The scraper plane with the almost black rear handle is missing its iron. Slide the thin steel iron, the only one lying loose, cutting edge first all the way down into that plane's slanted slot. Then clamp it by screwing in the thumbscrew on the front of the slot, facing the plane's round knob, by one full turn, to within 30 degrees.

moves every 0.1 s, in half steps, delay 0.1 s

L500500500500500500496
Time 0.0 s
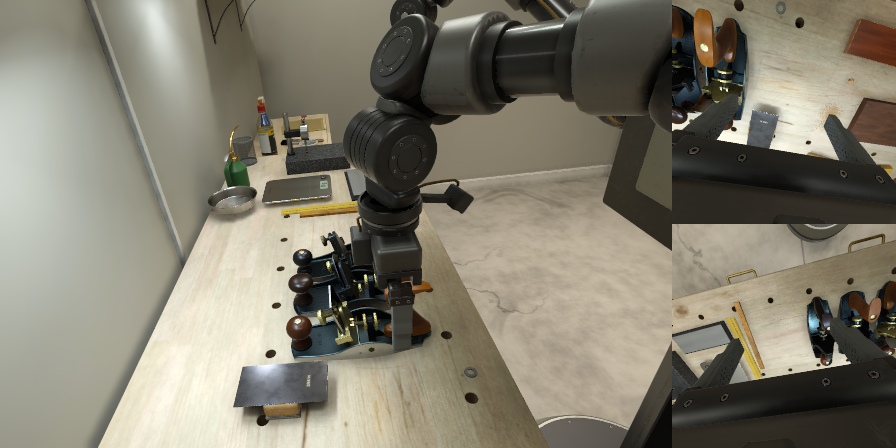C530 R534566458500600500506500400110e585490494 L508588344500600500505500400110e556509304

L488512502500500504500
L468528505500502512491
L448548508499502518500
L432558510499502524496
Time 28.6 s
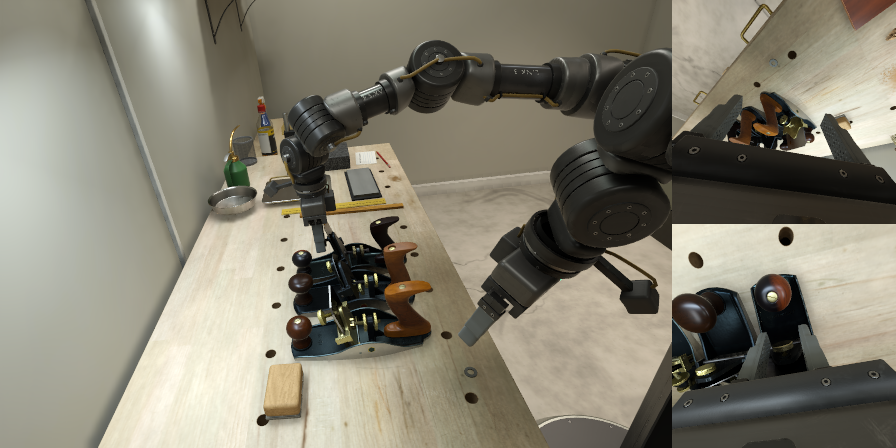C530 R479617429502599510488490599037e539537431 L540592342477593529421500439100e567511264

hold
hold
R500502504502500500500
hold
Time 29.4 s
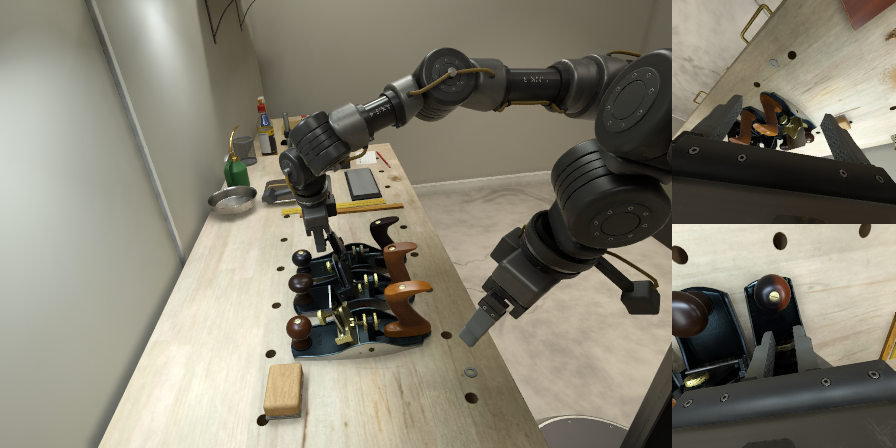C530 R479617429501598521485479597024e540538427 L540592342477593529421500439100e567511263

R502502498472506497500
R502502498454512496500
R502502498444516494500
R502502496438520494500
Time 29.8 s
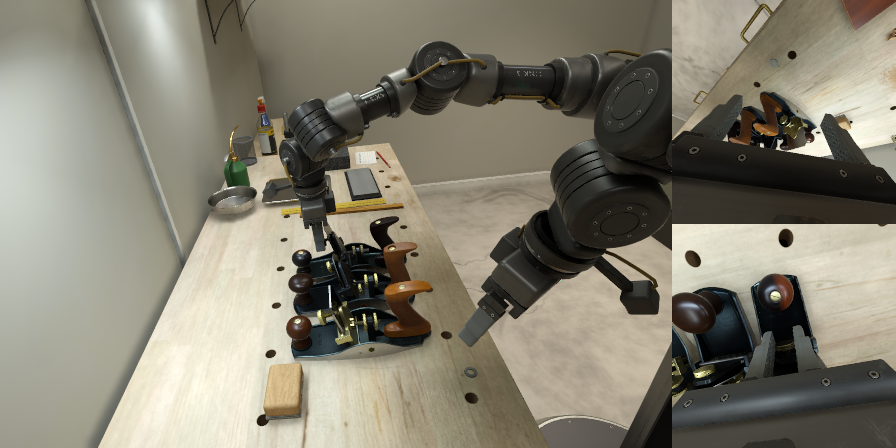C530 R479617429503600501491499600024e539536436 L540592342477593529421500439100e567511264

R502502496436520494500
R502502496436520494500
R502502496436520494500
R502500496436520494500
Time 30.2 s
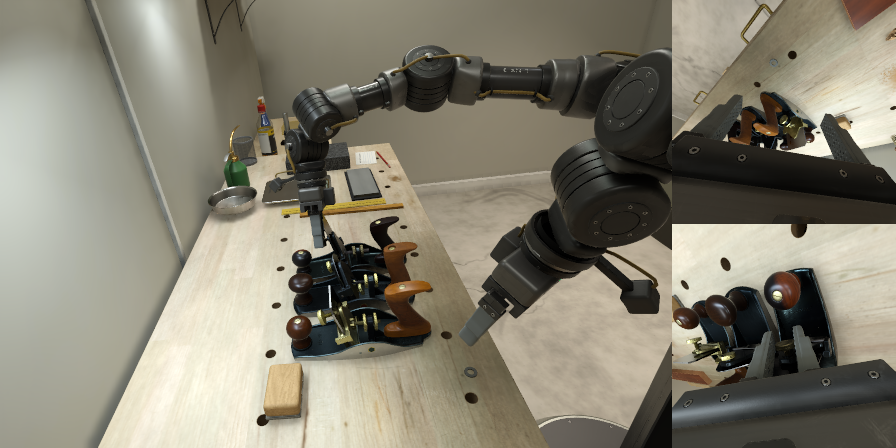C530 R479617428503589455508545589024e541542462 L540592342477593529421500439100e567511263

R502500496436520494500
R502500496438520494500
R500500496438520494500
R500498496438520494500
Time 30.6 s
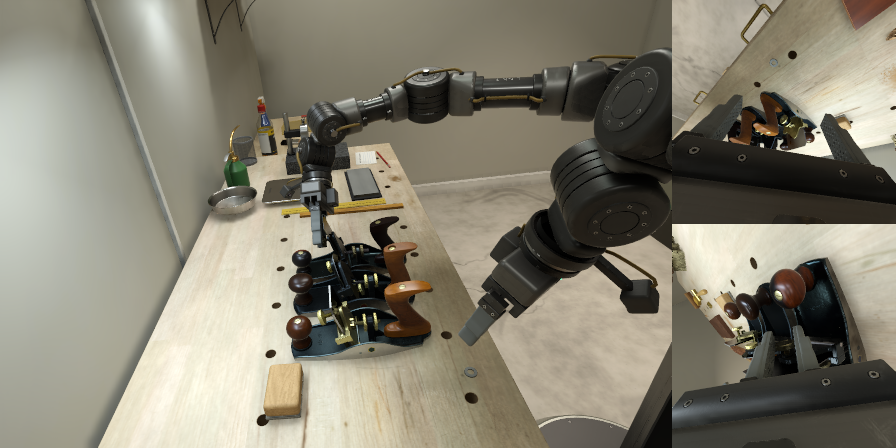C530 R478616427497563422521577561024e546556478 L540592342477593529421500439100e567511263

R500498496440520494500
R500498498448516496500
R502498500460512497500
R502500500476508499500
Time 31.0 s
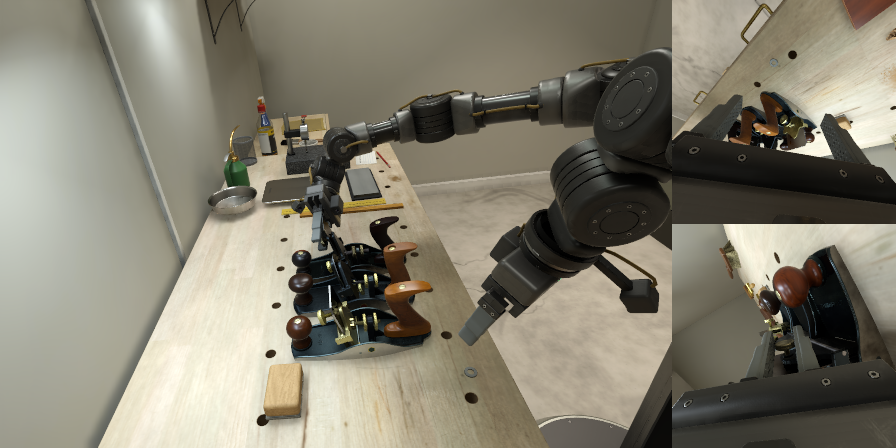C530 R478616427489532406529591528024e552571485 L540592342477593529421500439100e567511263

Re504520500
hold
hold
hold
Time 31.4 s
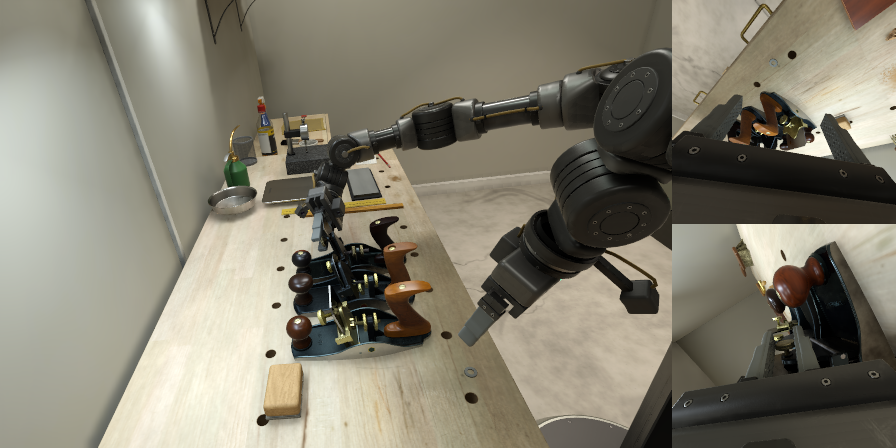C530 R478616427487528405530593523024e552574485 L540592342477593529421500439100e567511263

R502502500500500500513
hold
hold
hold
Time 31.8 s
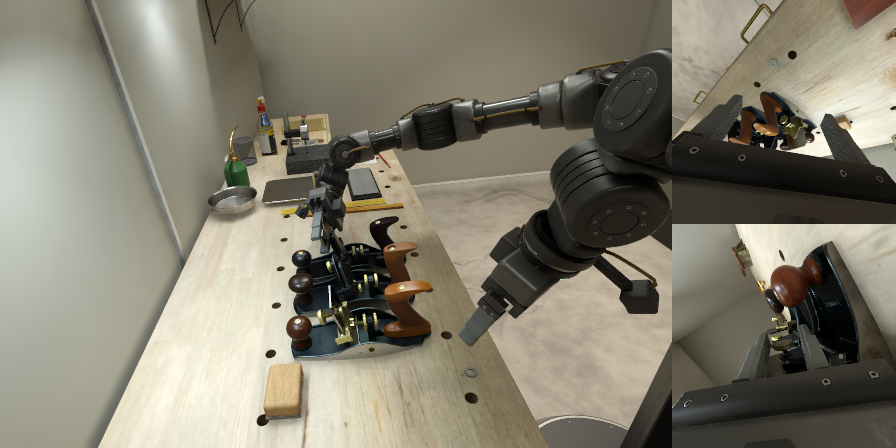C530 R479616427487528405530592523037e552574485 L540592342477593529421500439100e567511264

R500498500510496502500
R500500500526490503500
R500502498548482506500
R502504498568476506500
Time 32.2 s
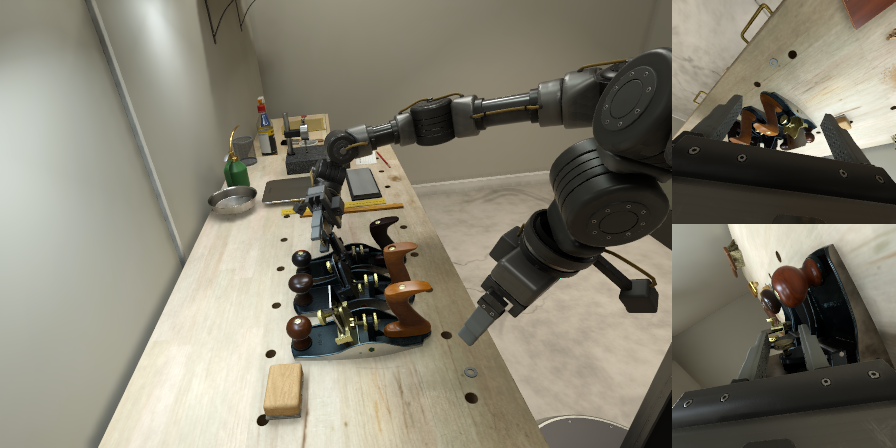C530 R479617427492542410527588539037e549567483 L540592342477593529421500439100e567511264

R502504500580472507500
R502504504586472507500
R502504506588470509500
R502502508588470509500
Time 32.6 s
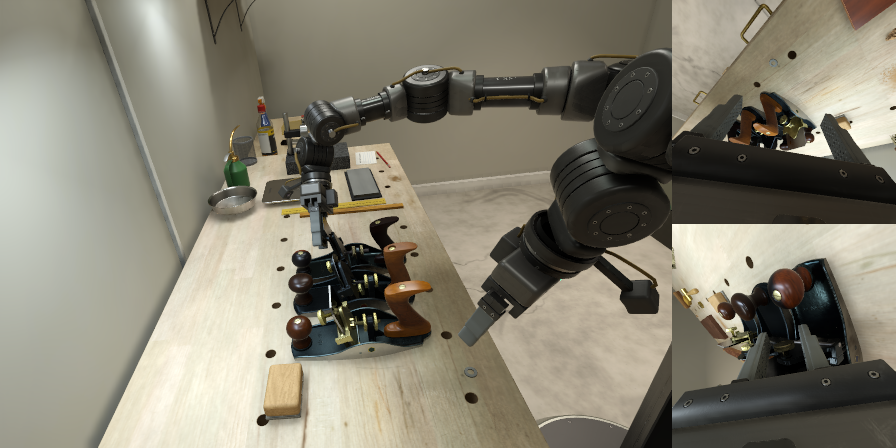C530 R479617427503583444511556582037e542546467 L540592342477593529421500439100e567511264

R500502508588470509500
R500502506588470507500
R500500504580472507500
R500498502566478506500
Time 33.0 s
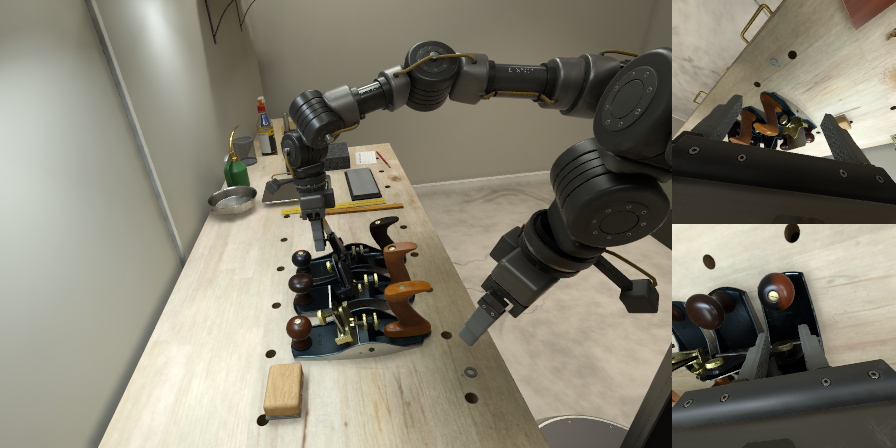C530 R479618429504600491494509599037e539537448 L540592342477593529421500439100e567511264

R500500504546486504463
hold
hold
hold
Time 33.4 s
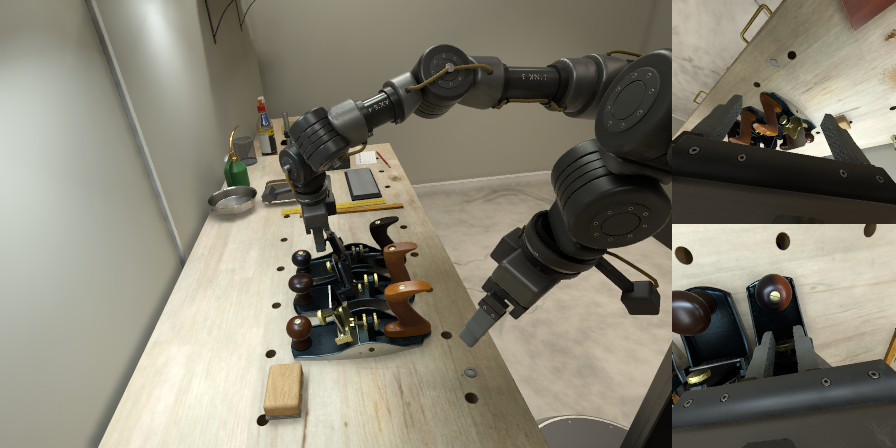C530 R479617429501598517485483597025e539537429 L540592342477593529421500439100e567511264

hold
hold
R502502502494502498500
R502502500482506499500
R502502500466512497500
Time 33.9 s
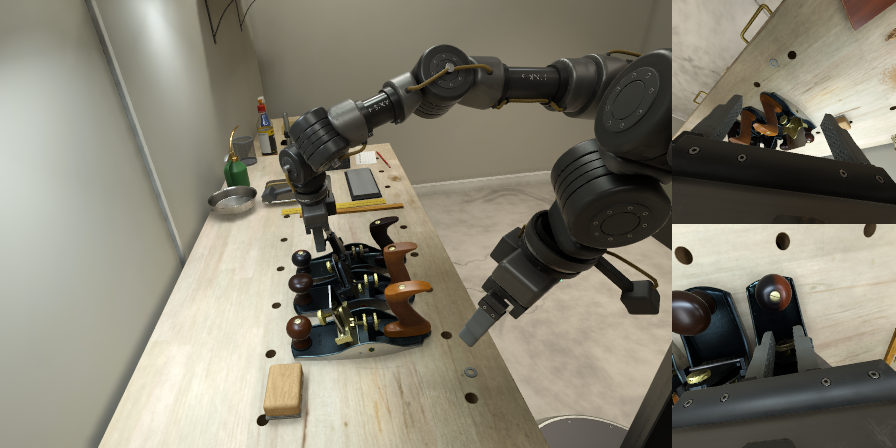C530 R479617429501599516486485598024e539536432 L540592342477593529421500439100e567511263

R502502498450516496500
R502502498442520494500
R502502498438520492500
R502502496438520492500
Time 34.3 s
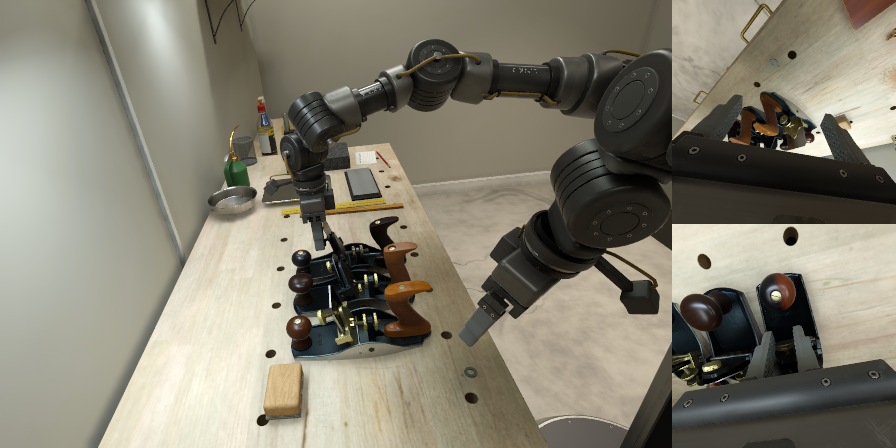C530 R479617428504599488495512599024e539536445 L540592342477593529421500439100e567511263

R502502496438520494500
R502502496436522494500
R502502496436520494500
R502500496438520494500
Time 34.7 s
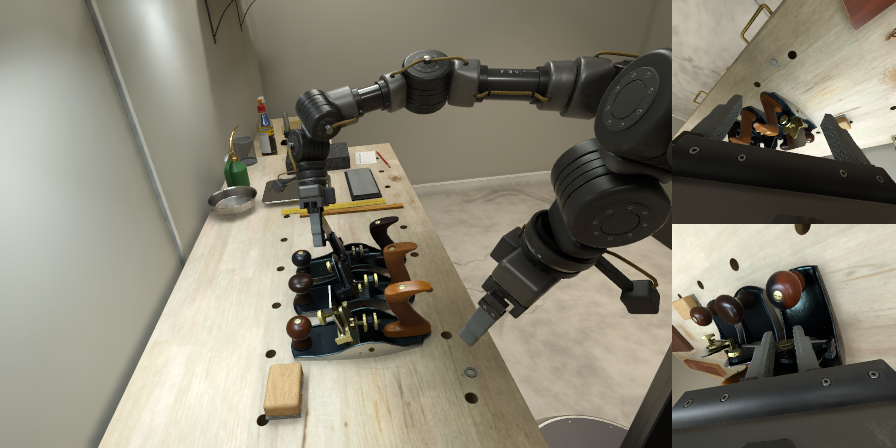C530 R478617428503586449510551585024e541544465 L540592342477593529421500439100e567511263

R502500496440520494500
R502500496438520494500
R502500496438520494500
R502498498444518494500
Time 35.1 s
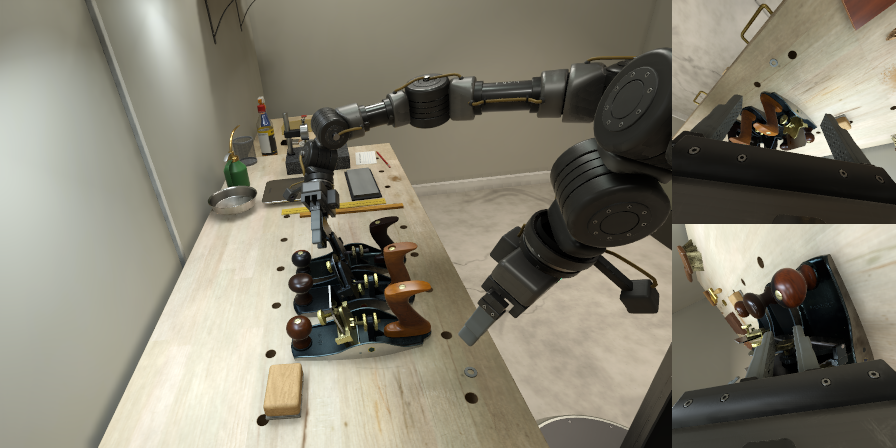C530 R478616427496558419522580556024e547558480 L540592342477593529421500439100e567511263

R502500498456514496500
R502500500470510497500
hold
R502502500496502500513
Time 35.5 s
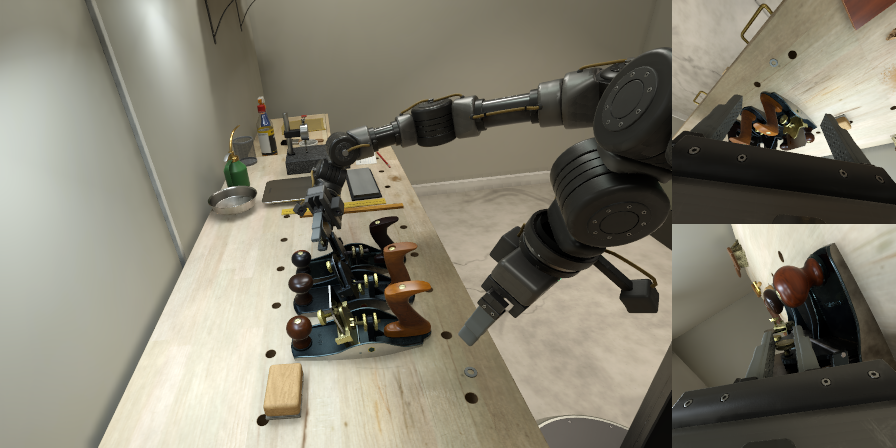C530 R478616427488530405530592525024e552572486 L540592342477593529421500439100e567511263

hold
hold
hold
hold
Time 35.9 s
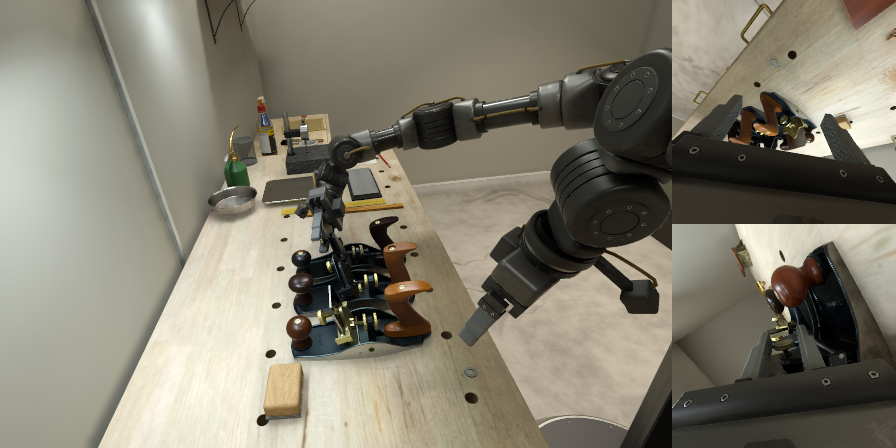C530 R478616427487529405530592524037e553574486 L540592342477593529421500439100e567511263

hold
R500498500508496502500
R502500500524490503500
R502502498548482504500
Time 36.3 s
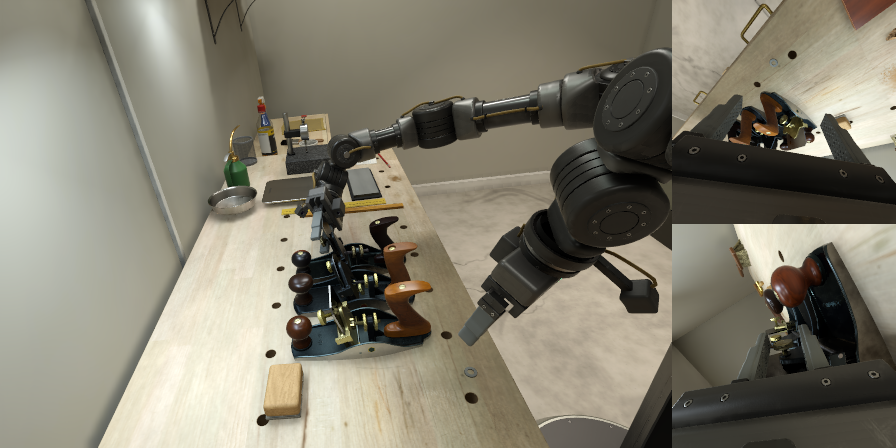C530 R478616427488531406529592527037e552573486 L540592342477593529421500439100e567511264

R502504500568476506500
R502504500582472507500e451386418
R502504504586470509500
R502504504588470509500
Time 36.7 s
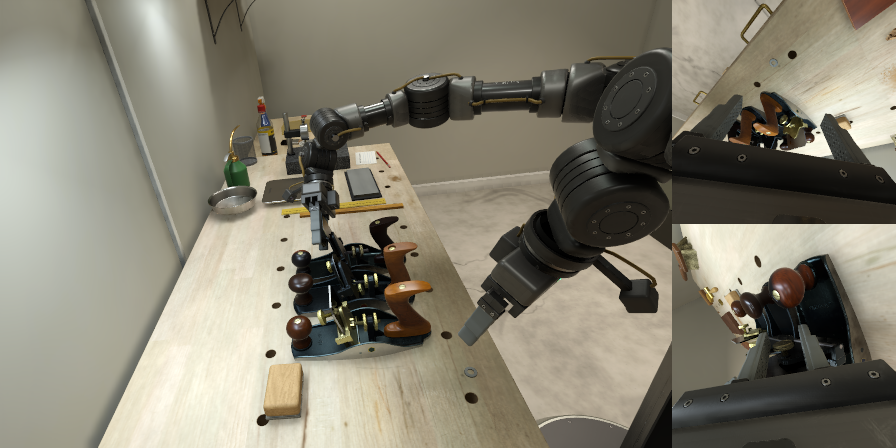C530 R479617427500569427518571568037e545556477 L540592342477593529421500439100e567511264

R500502508588470509500
R500502508588470507500
R500502508588470507500
R500500504582472507500
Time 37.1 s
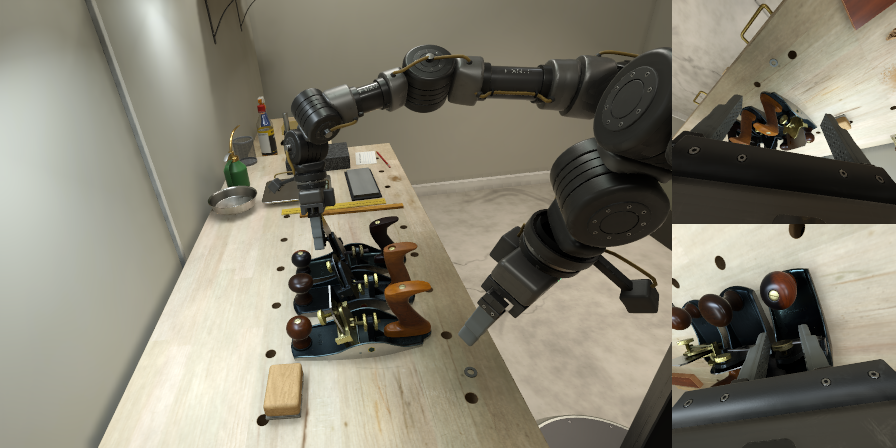C530 R479618429505599484496516599037e539538447 L540592342477593529421500439100e567511264

R500498502566478508500
R500500502546484504463
hold
R502504498
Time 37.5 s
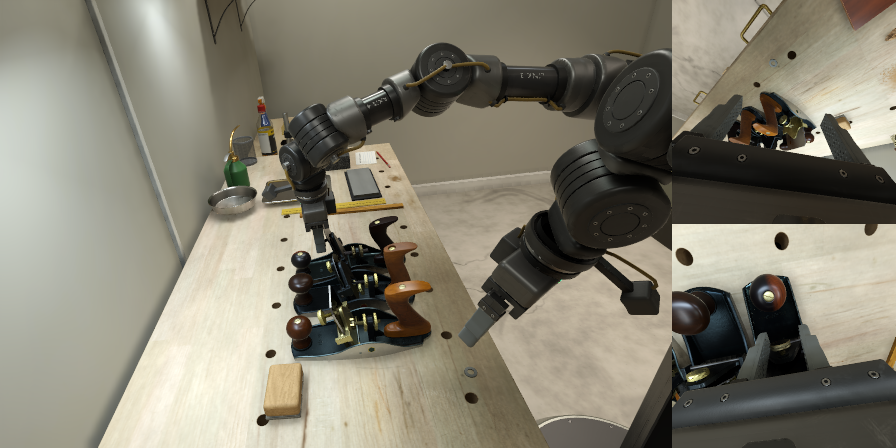C530 R478617430501599516485484598037e539536432 L540592342477593529421500439100e567511264

hold
hold
hold
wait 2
R502506498488506498500
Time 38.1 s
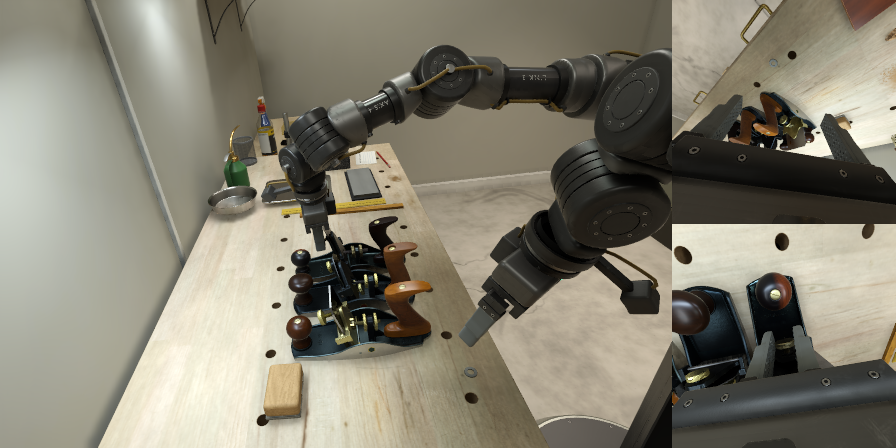C530 R478617429501598518484483597024e539537429 L540592342477593529421500438100e567511263

R502506496474510497500
R504506496456516496500
R504506494446520494500
R504506494438522494500
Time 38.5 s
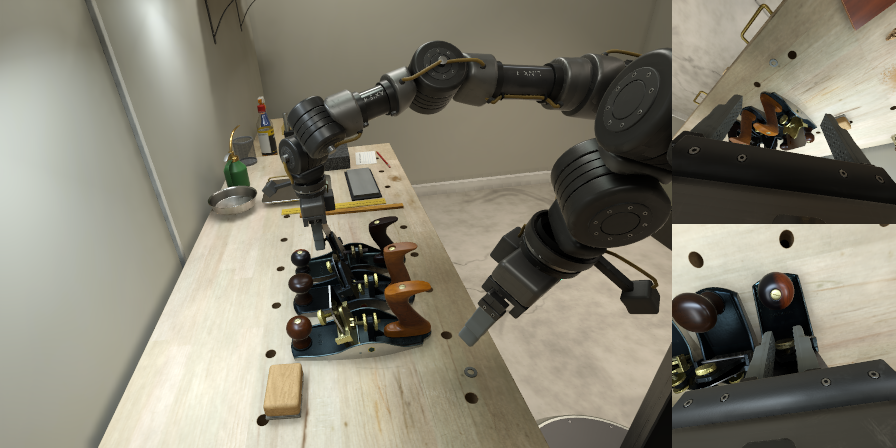C530 R478617429503600493493507600024e539536442 L540592342477593529421500439100e567511263

R504504494438522494500
R504506494438520492500
R504504492438520492500
R502504492436522494500
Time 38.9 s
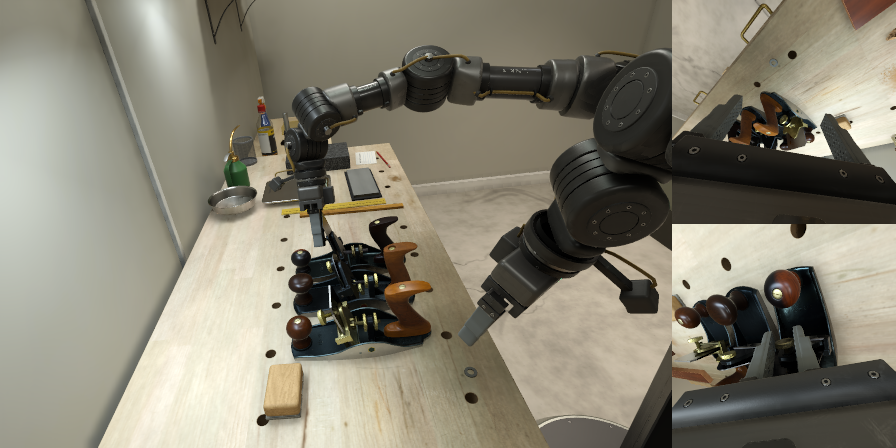C530 R478617428504589454508546589024e541542462 L540592342477593529421500439100e567512263

R502504492436522494500
R502504492438520494500
R502502492438520494500
R502502492438520494500
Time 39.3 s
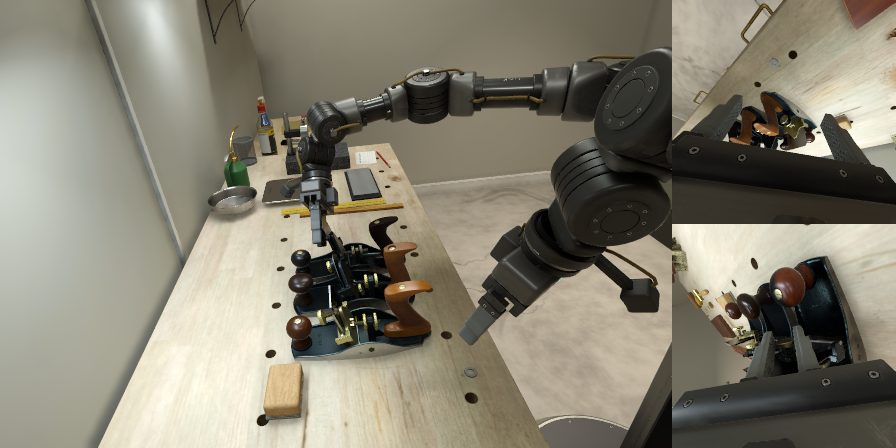C530 R478616428498566425520574565024e544552475 L540592342477593529421500439100e567512263

R500502494440520496500
R502500496448518496500
R502502498462512497500
R502502498478506499500
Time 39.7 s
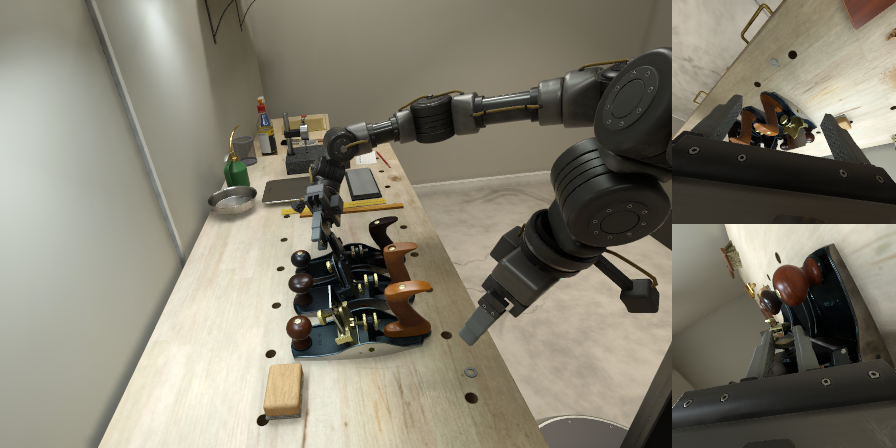C530 R478616427488532406529592527024e552572485 L540592342477593529421500439100e568512263

hold
hold
hold
R502502498500500500514
hold
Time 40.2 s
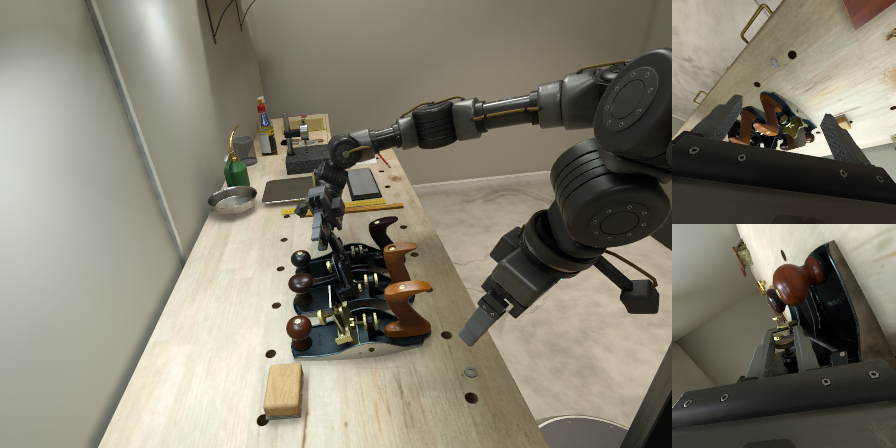C530 R478615427487528405530593524024e552573486 L540592342477593529421500439100e567511263

hold
R500500500
R500500502
R499496516510496502500
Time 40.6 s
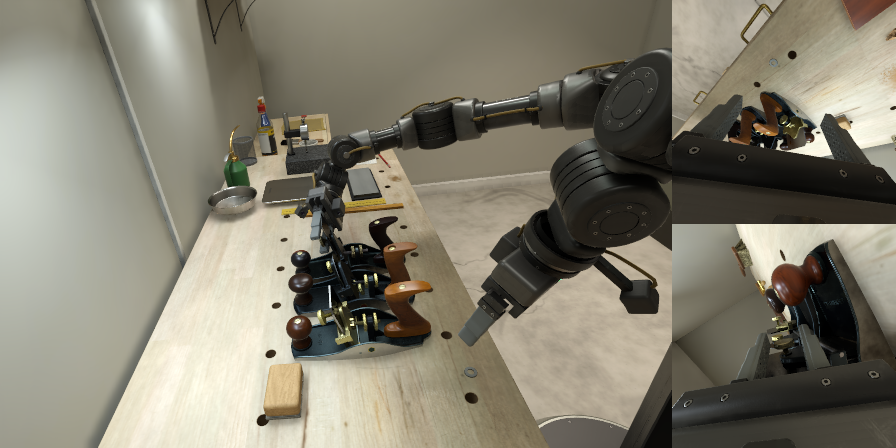C530 R478616427488528405530592524038e552574486 L540592342477593529421500439100e567511264

R497488532520492503500
R495476542530490503500
R496470544534488503500
R495462542538488503500
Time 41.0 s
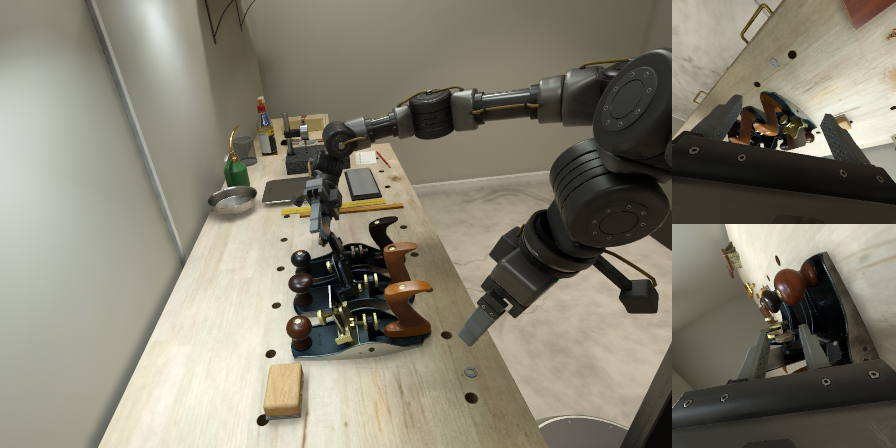C530 R478612434492544410526588540038e549562484 L540592342477593529421500439100e567511264

R495456540538486505500
R499450536538486505500
R501440532540486505500
R507424526540488503500
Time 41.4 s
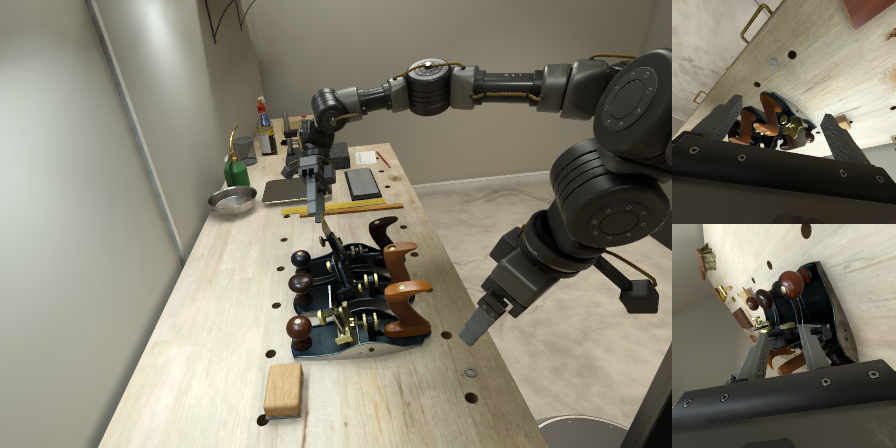C530 R477605441497562422520577560038e547549480 L540592342477593529421500439100e567511264

R511406518538488503500
R512404510534488503500
R512414506530490503500
R508446502518492501500
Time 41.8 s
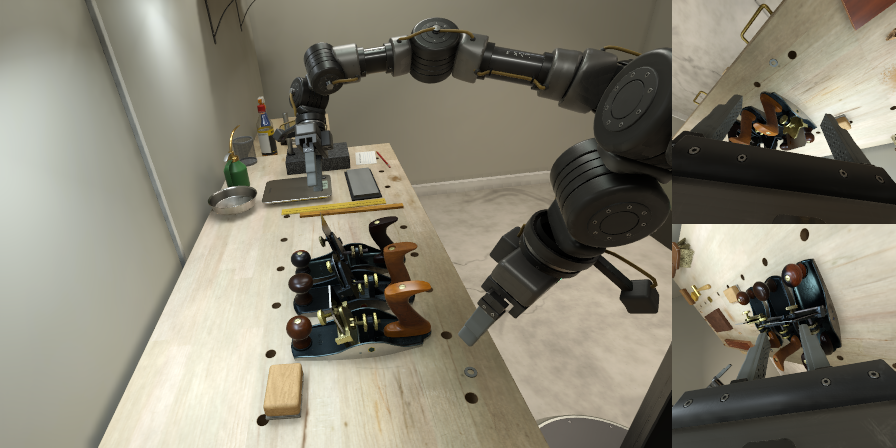C530 R479586444501581441513559580038e547525472 L540592342477593529421500439100e567511264

R504478502508496500500
hold
hold
hold
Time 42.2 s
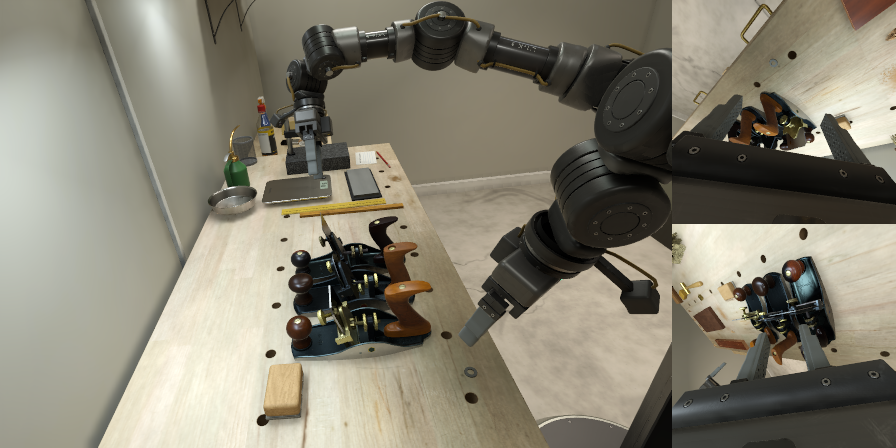C530 R479583444503583444511556582038e548522470 L540592342477593529421500439100e567511263

hold
hold
R502498496
hold
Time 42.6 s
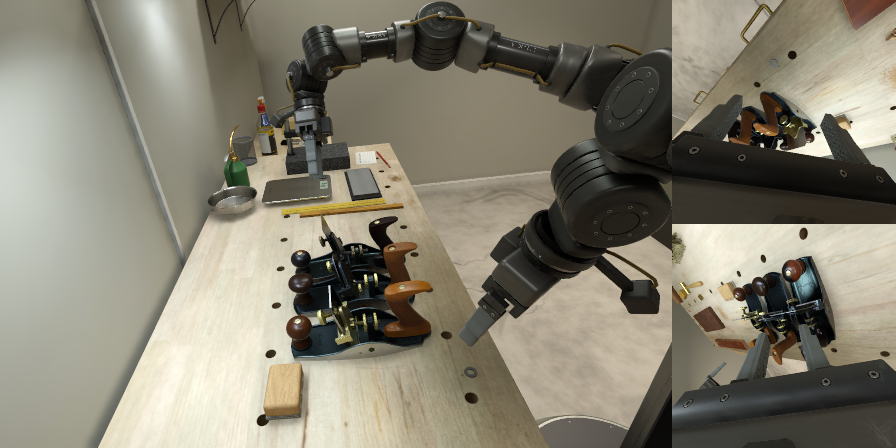C530 R480583444503583444511556582038e548522470 L540592342477593529421500439100e567511263

R500500498
hold
hold
hold
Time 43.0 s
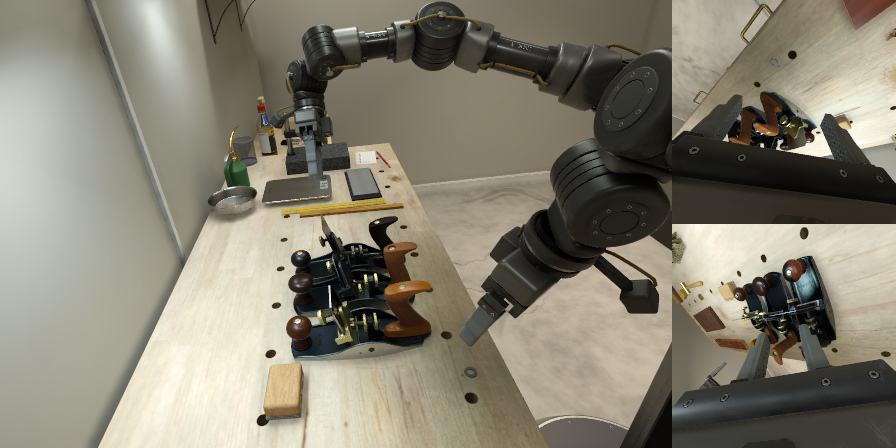C530 R480583444503583444511556582038e548522470 L540592342477593529421500439100e567511263

hold
hold
hold
hold
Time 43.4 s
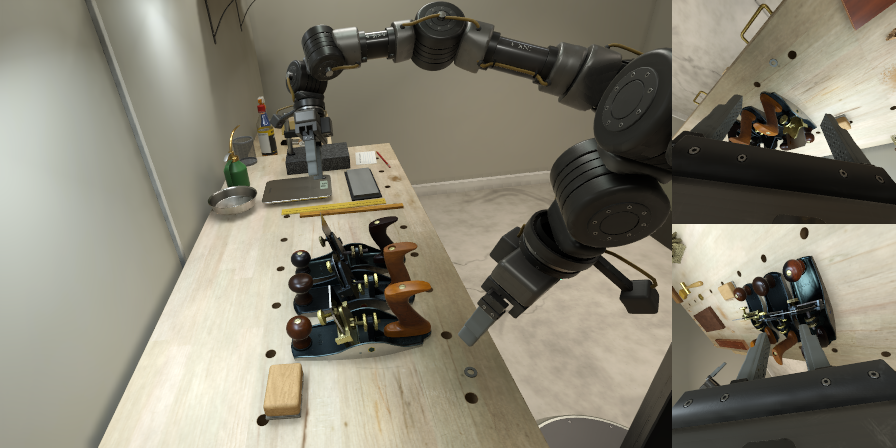C530 R480583444503583444511556582038e548522470 L540592342477593529421500439100e567511263

done
